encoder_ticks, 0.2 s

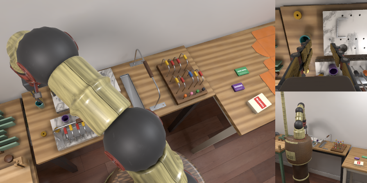R joints -32 41 29 73 -2 35 27, 596 346 83, 2 -1 -100, 12 -99 1, 50. Torso joints 412. Base. Camera 85 142 1005, 40 -22 -89, -30 -95 10
1686,2519,2374,2883,2028,2451,2351,50,412,0,0,2048

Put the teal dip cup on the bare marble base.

1654,2563,2352,2831,2043,2483,2371,50,412,0,0,2048
